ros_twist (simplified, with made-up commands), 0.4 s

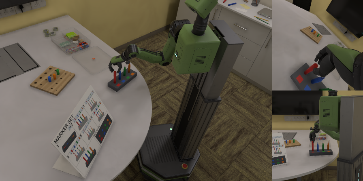R 428 -281 147, 1 -1 -100, 87 -49 2, 23, tips 15 28 124, 24 68 125, 6 65 125, -11 43 57. Base. Camera 636 999 1247, -20 -68 -70, -98 20 8

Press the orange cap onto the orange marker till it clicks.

twist: {linear: {x: 0.127, y: -0.040, z: 0.053}, angular: {x: 0.01, y: 0.01, z: -0.13}}
gripper: {position: 0.038}
thumb: {thumb_x: 0.000, thumb_y: -0.006, thumb_z: 0.000}
index: {index_x: 0.000, index_y: 0.005, index_z: -0.001}
middle: {middle_x: 0.000, middle_y: 0.006, middle_z: 0.000}
ring: {ring_x: 0.002, ring_y: -0.003, ring_z: 0.014}
cmd_vel: {linear: {x: 0.000, y: 0.000}, angular: {z: 0.000}}
